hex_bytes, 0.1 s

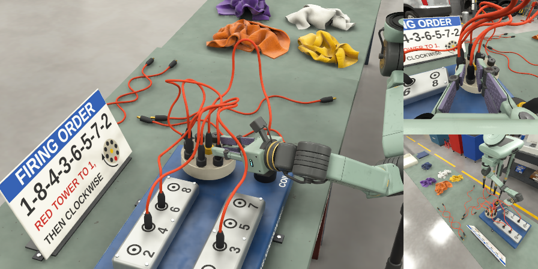R 53 761 1050, -69 34 64, 68 -1 73, 23. Base. Camera 911, 0 57 82, 100 0 0

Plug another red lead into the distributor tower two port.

80E80476C800800800CED800800800
